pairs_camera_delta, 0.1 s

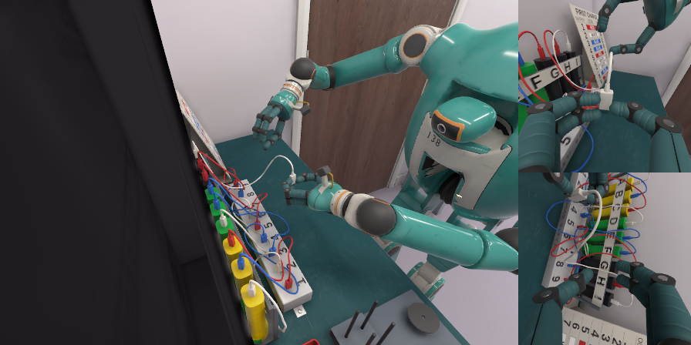R 13 -88 717, -48 86 -15, -39 -36 -85, 32, tips 0 -25 146, 12 24 147, -12 24 147. L 85 24 691, -62 -28 74, 76 -44 47, 10, tips 0 15 129, 12 -13 130, -12 -11 130. Base. Camera 633, -4 -76 -65

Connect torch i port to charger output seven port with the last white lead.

R: position x=+22 y=+6 z=+0 rotation rx=+10.7 ry=-12.8 rz=-1.8 grip=+1 thumb thumb_x=+0 thumb_y=+0 thumb_z=+0 index index_x=+0 index_y=+0 index_z=+0 middle middle_x=+0 middle_y=+0 middle_z=+0 | L: position x=-14 y=-8 z=+11 rotation rx=+2.6 ry=-1.8 rz=+0.4 grip=-10 thumb thumb_x=+0 thumb_y=-9 thumb_z=-5 index index_x=+0 index_y=+8 index_z=-4 middle middle_x=+0 middle_y=+5 middle_z=-2 | base forward=+0 left=+0 turn_left=+0.0
